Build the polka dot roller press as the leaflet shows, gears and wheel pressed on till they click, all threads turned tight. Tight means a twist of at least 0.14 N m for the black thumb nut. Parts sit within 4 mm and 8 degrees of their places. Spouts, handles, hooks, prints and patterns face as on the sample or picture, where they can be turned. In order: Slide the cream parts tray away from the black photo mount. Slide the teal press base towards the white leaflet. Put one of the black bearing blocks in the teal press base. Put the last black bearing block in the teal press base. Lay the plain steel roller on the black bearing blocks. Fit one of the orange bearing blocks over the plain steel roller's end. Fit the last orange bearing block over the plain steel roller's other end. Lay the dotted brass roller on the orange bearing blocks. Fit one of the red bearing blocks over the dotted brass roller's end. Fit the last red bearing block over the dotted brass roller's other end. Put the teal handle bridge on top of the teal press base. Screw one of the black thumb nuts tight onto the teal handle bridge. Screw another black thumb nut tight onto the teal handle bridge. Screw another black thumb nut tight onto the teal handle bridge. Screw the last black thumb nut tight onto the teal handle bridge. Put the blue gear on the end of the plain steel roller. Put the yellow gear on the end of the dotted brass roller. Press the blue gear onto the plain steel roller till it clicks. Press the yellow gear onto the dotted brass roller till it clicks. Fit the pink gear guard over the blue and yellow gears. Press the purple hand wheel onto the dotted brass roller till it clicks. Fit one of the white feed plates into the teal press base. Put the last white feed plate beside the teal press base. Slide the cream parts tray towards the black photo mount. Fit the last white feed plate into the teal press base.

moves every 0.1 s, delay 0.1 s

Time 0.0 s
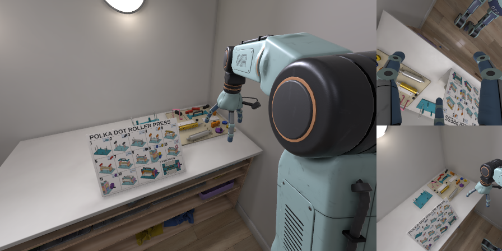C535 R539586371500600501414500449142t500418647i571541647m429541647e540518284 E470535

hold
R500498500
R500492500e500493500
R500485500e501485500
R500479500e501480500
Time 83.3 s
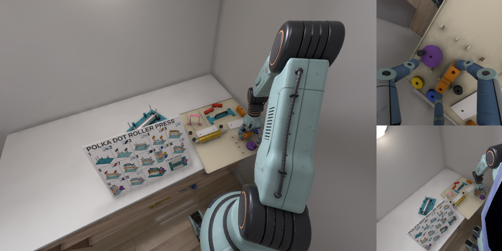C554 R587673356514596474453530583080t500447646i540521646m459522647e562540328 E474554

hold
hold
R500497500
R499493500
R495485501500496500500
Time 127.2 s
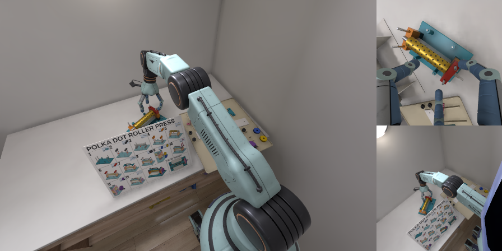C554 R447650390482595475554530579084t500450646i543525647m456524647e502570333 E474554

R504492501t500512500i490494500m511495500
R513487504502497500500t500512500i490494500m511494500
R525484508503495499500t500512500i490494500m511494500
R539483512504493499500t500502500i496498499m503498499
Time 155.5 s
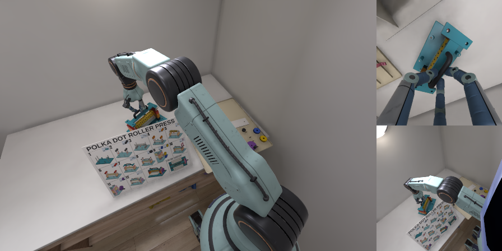C554 R437644379501600497419502558016t500489647i515512649m486512649e493557319 E474554

R500501500
R500501500
R500501500
hold
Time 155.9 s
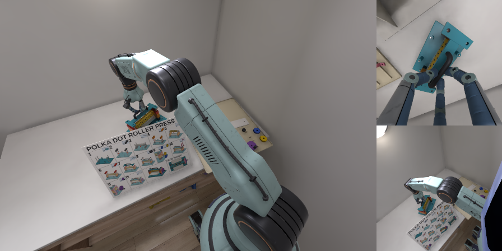C554 R436645379501600497418502558016t500489647i514512649m486512649e493557320 E474554

hold
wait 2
R500500500
R500502500
R500504500
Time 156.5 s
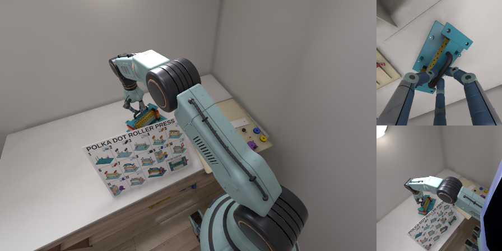C554 R436645379501600497418502558016t500489647i514512649m486512649e493557320 E474554

R500505500
R500506500499499500500
R501506500
R501504500
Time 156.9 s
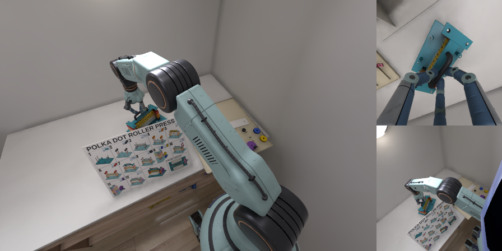C554 R436648379501600497418502557016t500489647i514512649m486511649e493559320 E474554

R500504500
hold
hold
hold
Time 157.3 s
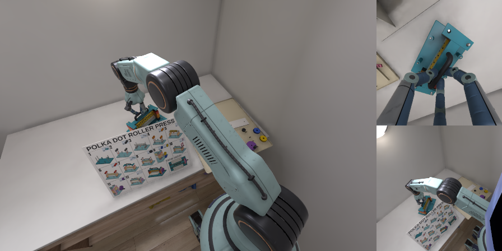C554 R436648379501600497418502557015t500489647i514512649m486511649e492559321 E474554

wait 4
R500501500501500502500
R501501499502500504500
R502501499503500505500
R503500498504500506500
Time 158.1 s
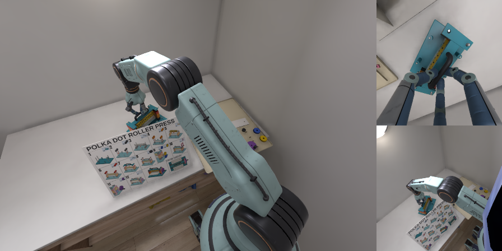C554 R437649378495600500418495557015t500489647i514512649m486511649e495555319 E474554

R503498498504500507500
R503499498503500505500
R502502499502500503500
R500504500
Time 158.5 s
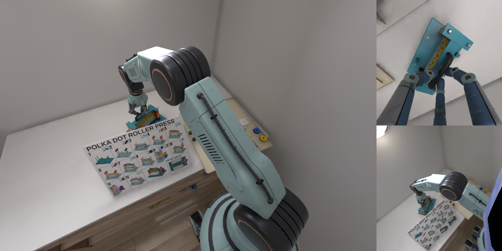C554 R438649378488599504419488557015t500489647i514512649m486512649e497549317 E474554

R500504500
R500503500
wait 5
R500502500t500501500i499497499m501497499
Rt500499500i500499500m500499500
Rt500498500i502501500m498501500
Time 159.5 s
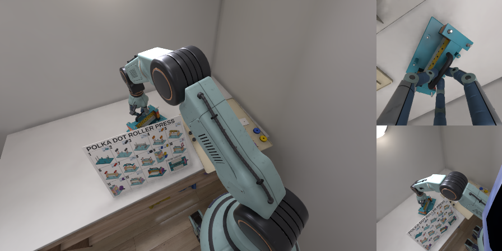C554 R438650378488599504419487557016t500488647i514512649m486512649e497549318 E474554

Rt500496500i504502500m496502500
Rt500490500i509503499m491504499
Rt500487499i509502498m491503498
Rt500491499i505500498m495500498
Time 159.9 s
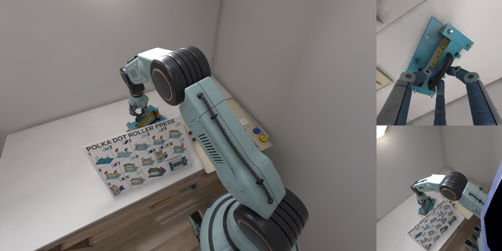C554 R438651378488599504419488557032t500479647i521515648m479515648e497549318 E474554

hold
Rt500499500i500499499
Ri499499500m500499500
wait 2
R501498501
R502495502
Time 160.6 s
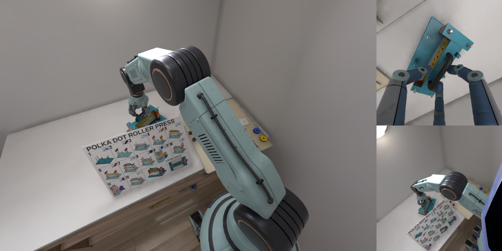C554 R438651378488599504419488557036t500474646i522514647m477513647e497549318 E474554

R507490506500498499500i500499499
R516486510500495499500
R529484514500492499500
R541485516501490498500
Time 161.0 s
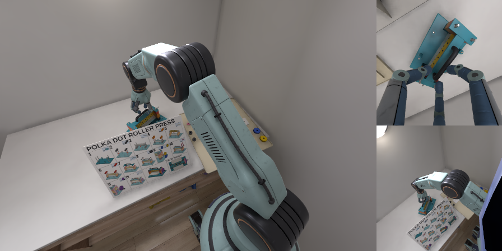C554 R448644383489599504414489549035t500474646i522513646m477513647e502546318 E474554

R551489515501489498500
R556495511500489497500
R559499508500489497500
R560502506500489498500
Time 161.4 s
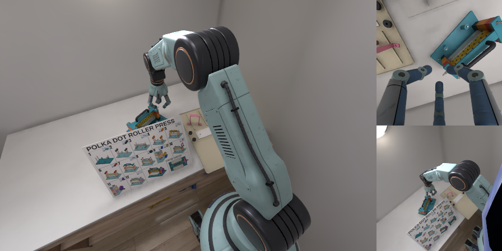C554 R472642388492600503406491533035t500474646i522513646m477513647e513539319 E474554

R560505504500489498500
R560507502500490498500
R559508500500490497500
R560510499500490497500
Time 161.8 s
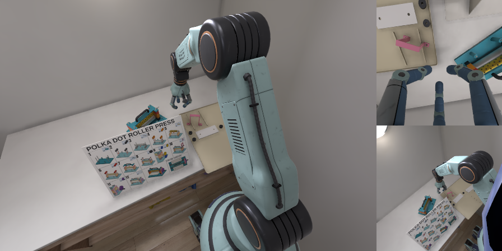C554 R496645389494600502402493520035t500474646i522513646m477513647e524534319 E474554

R560511498500490498500
R559513497500490498500
R558515495500490498500
R557517493500489497500
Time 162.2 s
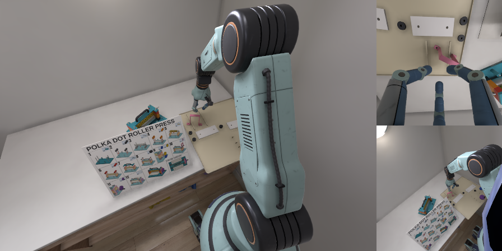C554 R522651387496600502400496505035t500474646i522513646m477513647e535532321 E474554

R555520490500489497500
R551523487499489498500
R544525485499490498500
R534525484500491498500
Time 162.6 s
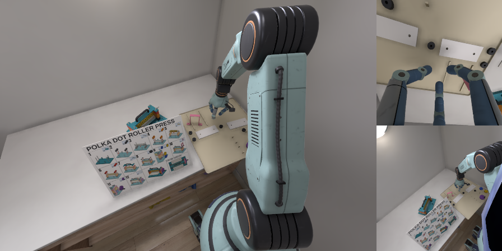C554 R544661382498600500401498488035t500474646i522513646m477513647e544534323 E474554

R522521487500493498500
R512514491
R505508495500498499500
R501503498
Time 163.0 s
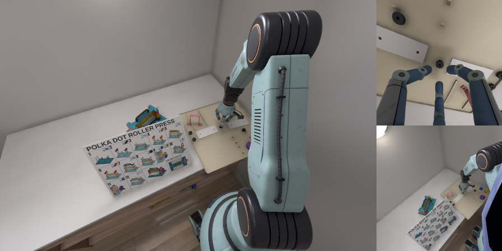C554 R551668378500600500402500481035t500474646i522513646m477513647e547536325 E474554

hold
hold
hold
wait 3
R500505500t500501500i498499500m503498499
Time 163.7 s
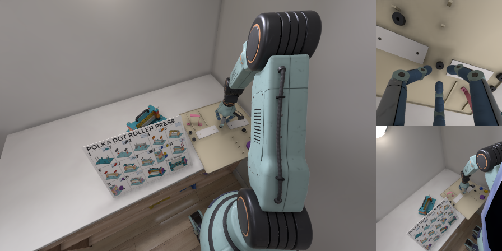C554 R551668378500600500402500481035t500474646i522513646m478513647e546536325 E474554

R500510500t500506498i493496497m508495497
R499516500t500502499i498499499m503498499
R499520500t500506498i493496497m507496497
R500518500t500500501i500500501m500500501
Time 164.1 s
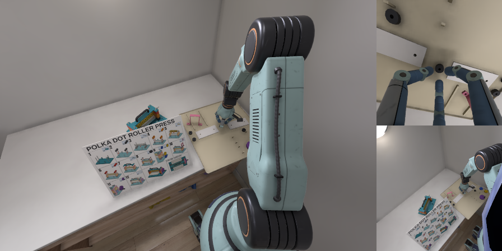C554 R551674378500600500402500481025t500479645i518510645m483510645e546540329 E474554

R500512500t500504499i494497498m506497498
R500507500t500496501i504502502m495503502
R500504500t500497501m495503502
R500502500i506503503m494504503
